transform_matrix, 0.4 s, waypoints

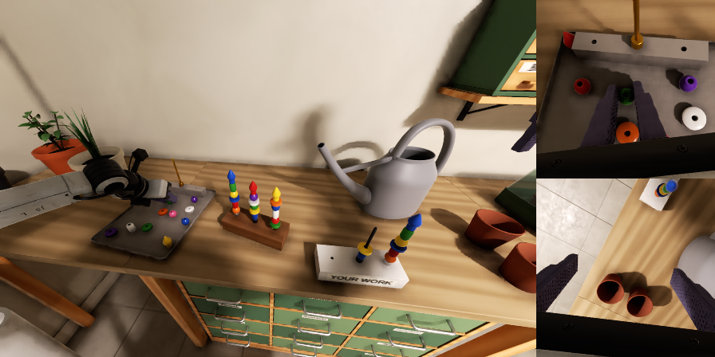R 392 -387 327, 0 0 -100, 94 34 0, 128. L 592 404 23, 61 8 -79, 13 -99 0, 22. Base. Head 6 35. Camera 158 9 443, 81 9 -57, 10 -99 0
right matrix: -0.338 0.941 0.000 0.392 0.941 0.338 -0.001 -0.387 -0.001 0.000 -1.000 0.327; gripper: 0.128
left matrix: 0.782 0.129 0.610 0.592 0.103 -0.992 0.077 0.404 0.614 0.003 -0.789 0.023; gripper: 0.022
base: 0.000 0.000 0.000
head: 0.104 0.611

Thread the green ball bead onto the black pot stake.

left matrix: 0.782 0.129 0.610 0.592 0.103 -0.992 0.077 0.404 0.615 0.002 -0.789 0.032; gripper: 0.000
